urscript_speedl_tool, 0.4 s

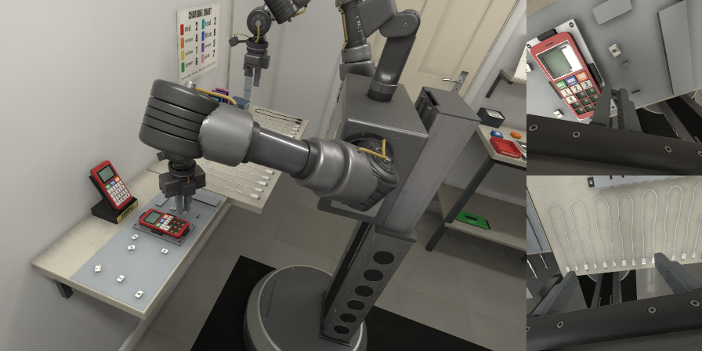R 12 368 992, 0 100 0, 23 0 97, 110. L -144 597 621, 0 100 0, 81 0 58, 11. Base. Camera 645, 8 59 80, 99 -14 0

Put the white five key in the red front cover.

speedl(in_tool([0.000, 0.000, 0.000, 0.00, 0.00, 0.00]), a=5) # right
rq_move(0) # right
speedl(in_tool([-0.051, -0.085, -0.005, -0.01, -0.01, 1.84]), a=5) # left
rq_move(235) # left
set_base([0.000, 0.000, 0.000])
